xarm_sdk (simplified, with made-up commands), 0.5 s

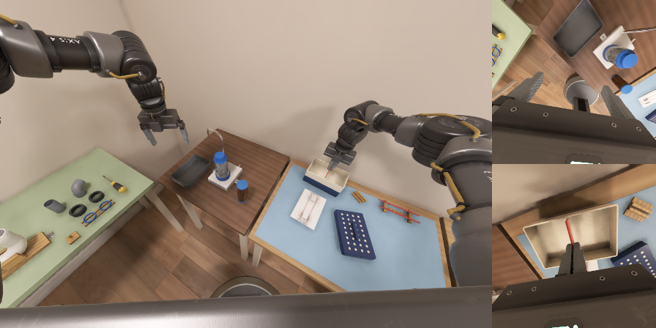R 611 -422 117, 0 0 -100, -63 -78 0, 2. L 601 261 310, 0 0 -100, 0 -100 0, 110. Base. Camera 128 -3 712, 66 -2 -75, -4 -100 0
right.set_servo_cartesian([611.2, -422.4, 116.9, -180.0, -0.1, -39.0])
right.set_gripper_position(14)
left.set_servo_cartesian([600.5, 261.1, 309.8, 180.0, 0.1, 0.0])
left.set_gripper_position(850)
base.move(0.0, 0.0, 0.0)

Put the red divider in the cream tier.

right.set_servo_cartesian([611.4, -422.5, 82.4, -179.5, -0.1, -38.5])
right.set_gripper_position(1)
left.set_servo_cartesian([600.5, 261.0, 309.8, 180.0, 0.1, 0.0])
